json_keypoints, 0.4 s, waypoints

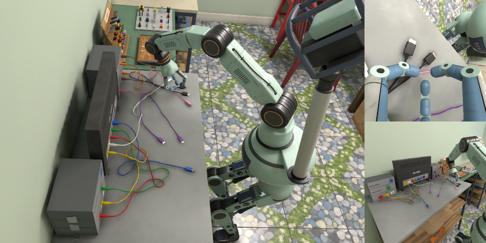R 353 -314 44, -50 16 -85, -13 96 26, 22, tips 0 -19 133, 16 10 133, -17 10 132. Base. Camera 481 932 1123, -9 -68 -73, -100 4 9
{"arm": {"points": [412.5, -334.0, 146.5, 355.4, -334.5, 39.0, 349.9, -294.2, 49.9], "thumb": [0.0, -19.3, 132.9], "index": [16.0, 9.6, 132.6], "middle": [-16.6, 9.5, 132.1]}, "base": [0.0, 0.0, 0.000]}

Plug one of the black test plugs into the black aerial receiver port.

{"arm": {"points": [398.4, -316.2, 129.5, 341.3, -324.9, 22.9, 330.1, -293.4, 31.9], "thumb": [0.0, -16.3, 131.9], "index": [12.3, 7.5, 130.5], "middle": [-13.0, 7.6, 131.1]}, "base": [0.1, 0.0, 0.000]}
